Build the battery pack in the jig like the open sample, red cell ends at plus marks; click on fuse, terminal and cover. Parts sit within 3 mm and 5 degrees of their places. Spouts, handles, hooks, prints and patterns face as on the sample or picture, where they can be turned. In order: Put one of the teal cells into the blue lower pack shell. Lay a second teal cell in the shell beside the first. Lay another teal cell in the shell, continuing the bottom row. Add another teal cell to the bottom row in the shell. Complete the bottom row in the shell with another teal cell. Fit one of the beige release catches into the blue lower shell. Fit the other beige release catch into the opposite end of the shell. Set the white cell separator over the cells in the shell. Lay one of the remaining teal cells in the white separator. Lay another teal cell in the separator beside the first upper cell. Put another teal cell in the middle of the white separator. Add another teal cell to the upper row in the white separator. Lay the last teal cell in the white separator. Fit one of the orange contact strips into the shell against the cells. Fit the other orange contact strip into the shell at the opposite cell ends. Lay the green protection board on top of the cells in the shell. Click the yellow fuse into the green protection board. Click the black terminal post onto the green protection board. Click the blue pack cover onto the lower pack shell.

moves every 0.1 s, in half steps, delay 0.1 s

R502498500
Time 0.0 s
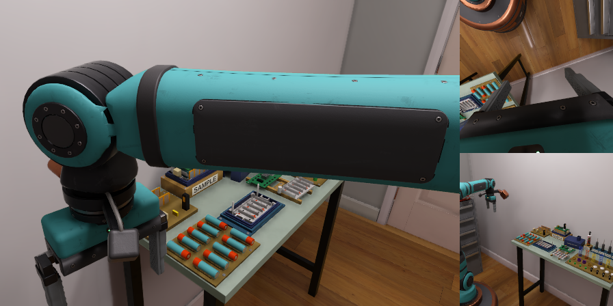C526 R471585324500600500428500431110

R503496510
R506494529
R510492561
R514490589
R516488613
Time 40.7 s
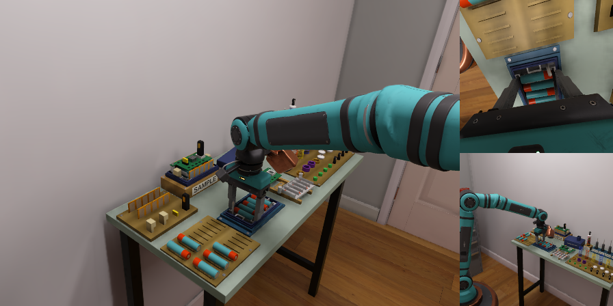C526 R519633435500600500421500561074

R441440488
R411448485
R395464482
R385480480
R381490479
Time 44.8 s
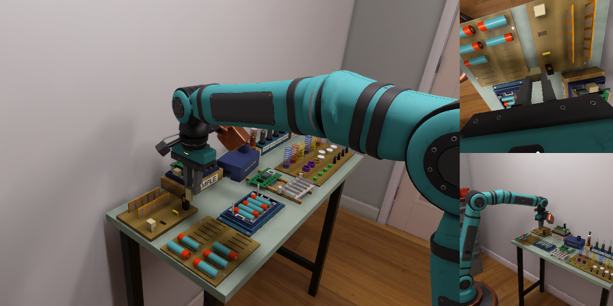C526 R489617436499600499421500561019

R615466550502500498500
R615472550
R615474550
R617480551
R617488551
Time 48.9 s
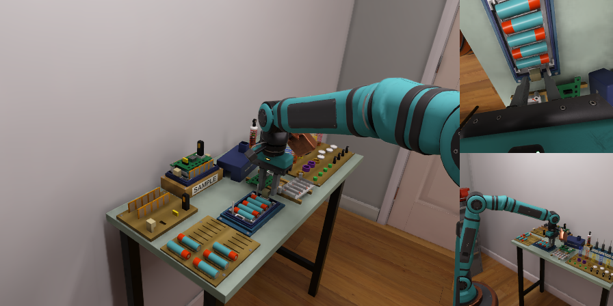C526 R537630458500600500421500561030

R492402493
R460418477
R421452456
R390488440
R380504435
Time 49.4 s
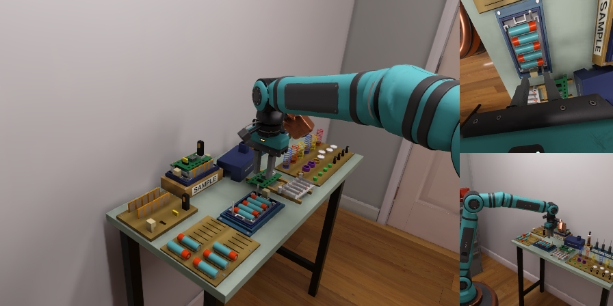C526 R526616453500600500421500561030

R381510433
R382510435
R382512435
R382514435
R380516435
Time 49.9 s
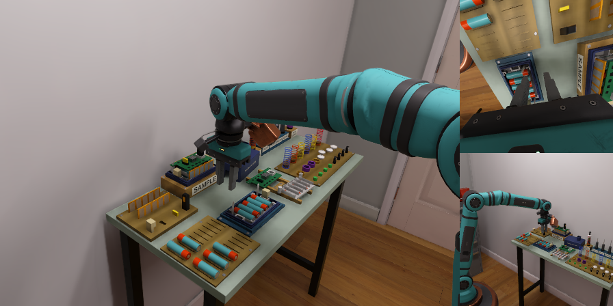C526 R501619439500600500421500561030

R380516435
R382516435
R384518435
R386520438
R390522442
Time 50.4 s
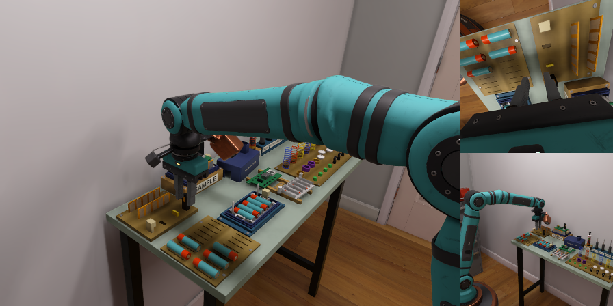C526 R475623426500600500421500561030

R409522451
R435522463
R465514479
hold
R498500498
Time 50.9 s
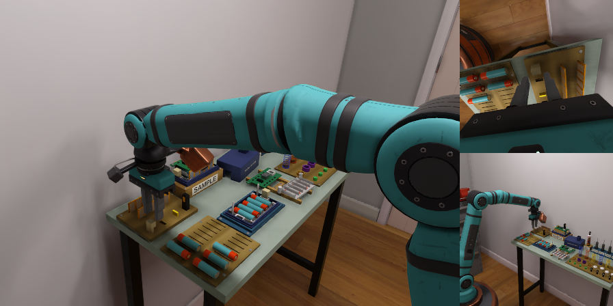C526 R462628418500600500421500561030

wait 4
R504498500
hold
hold
hold
R502512500
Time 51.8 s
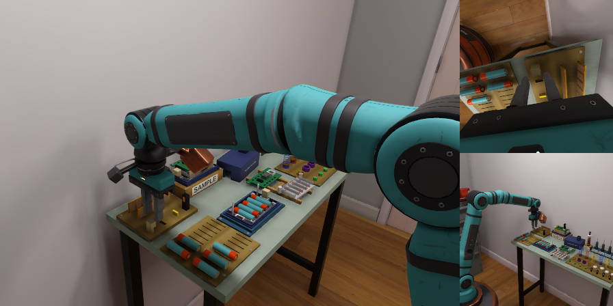C526 R462628418500600500421500561030

R502524502
R502532502
R502528500
R502516498
hold
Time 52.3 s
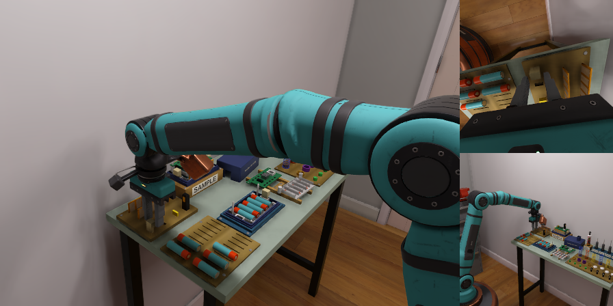C526 R462634419500600500421500561030

hold
hold
R502498500500500500486
hold
hold
hold
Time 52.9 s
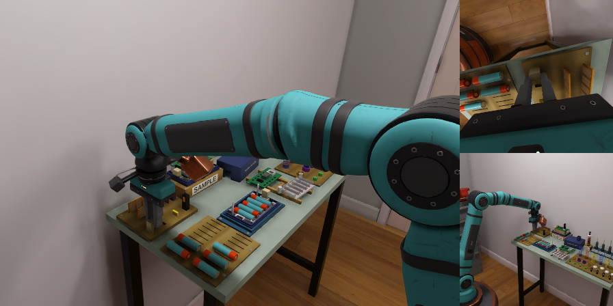C526 R462634419500600500421500561019

R502486498
R502468498500498500500
R514452501500478500500
R534446504500444500500
R553454510500412500500
R565464511500392500500
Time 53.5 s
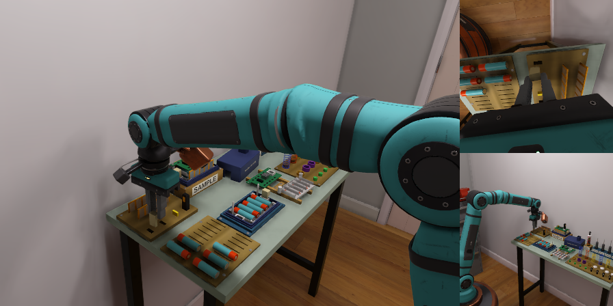C526 R466626420500600500408500538019

R569474511500384500500
R569480511500384500500
R569480513502384502500
R569482511502384502500
R569484511502382500500
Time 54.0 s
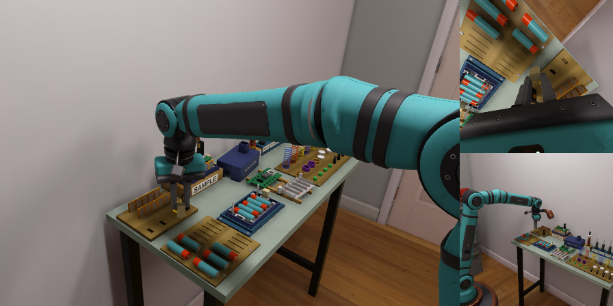C526 R481621422500600500411500454019

R567486511500382500500
R569488513500384500500
R569488513500384500500
R569488511500384500500
R569492511500382500500
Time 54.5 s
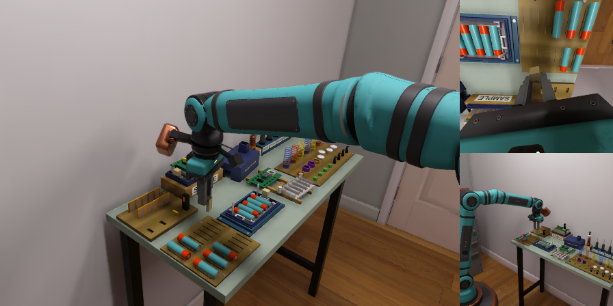C526 R496619425500600500478500402019

R569494511500382500500
R569496511500384500500
R567506511500386500500
R565522511500388500500
R553536510500408500500
